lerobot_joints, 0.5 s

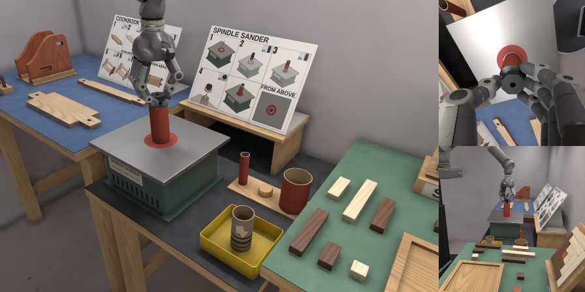R joints 29 60 51 100 136 -60 78, 612 75 1036, 0 0 -100, -98 21 0, 35, tips 0 -28 176, 30 23 177, 0 30 179, -30 22 177. Torso joints 988. Camera 129 -654 1399, 60 60 -53, 71 -70 3
{"j1.pos": 29.2, "j2.pos": 60.3, "j3.pos": 51.0, "j4.pos": 100.1, "j5.pos": 136.4, "j6.pos": -60.2, "j7.pos": 77.8, "grip.pos": 23, "thumb_x.pos": 0.0, "thumb_y.pos": -28.2, "thumb_z.pos": 175.7, "index_x.pos": 30.3, "index_y.pos": 22.7, "index_z.pos": 177.1, "middle_x.pos": 0.0, "middle_y.pos": 29.7, "middle_z.pos": 178.5, "ring_x.pos": -30.3, "ring_y.pos": 22.0, "ring_z.pos": 176.9, "t1.pos": 987.5}

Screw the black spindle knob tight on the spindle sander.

{"j1.pos": 20.2, "j2.pos": 52.7, "j3.pos": 36.9, "j4.pos": 100.5, "j5.pos": 148.4, "j6.pos": -49.7, "j7.pos": 128.8, "grip.pos": 13, "thumb_x.pos": 0.0, "thumb_y.pos": -21.9, "thumb_z.pos": 173.9, "index_x.pos": 30.3, "index_y.pos": 22.6, "index_z.pos": 177.6, "middle_x.pos": 0.0, "middle_y.pos": 20.0, "middle_z.pos": 176.6, "ring_x.pos": -30.3, "ring_y.pos": 22.3, "ring_z.pos": 177.4, "t1.pos": 987.5}
